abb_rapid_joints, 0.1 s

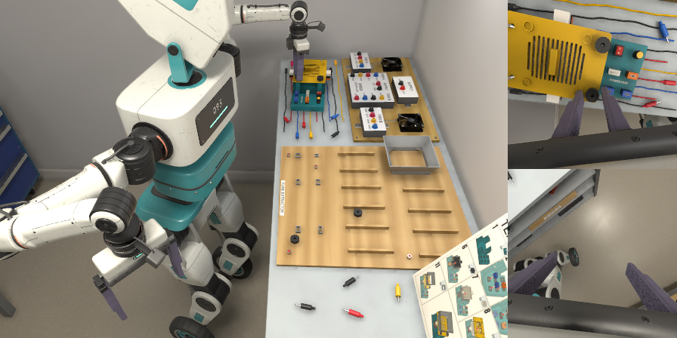R joints 82 112 -54 125 -70 112 -139, 219 -470 229, 0 0 -100, -40 -92 0, 128. L joints 88 127 -85 109 92 -92 -163, 158 613 106, 0 0 -100, 57 -82 0, 33. Torso joints 371. Base. Camera 640 -770 993, -33 64 -69, 91 41 -6
T_ROB_R: MoveAbsJ [82.0,112.3,-53.6,124.6,-69.8,111.6,-139.3], vmax, fine, tool0;
T_ROB_R: g_MoveTo 128.0;
T_ROB_L: MoveAbsJ [87.6,126.9,-85.5,108.9,92.0,-92.1,-162.8], vmax, fine, tool0;
T_ROB_L: g_MoveTo 33.2;
Set_torso [370.5];
Set_base [0.0,0.0,0.0];

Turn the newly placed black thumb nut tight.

T_ROB_R: MoveAbsJ [82.0,112.4,-53.8,124.7,-69.9,111.5,-139.3], vmax, fine, tool0;
T_ROB_L: MoveAbsJ [88.2,126.8,-85.8,108.8,91.7,-92.4,-136.4], vmax, fine, tool0;
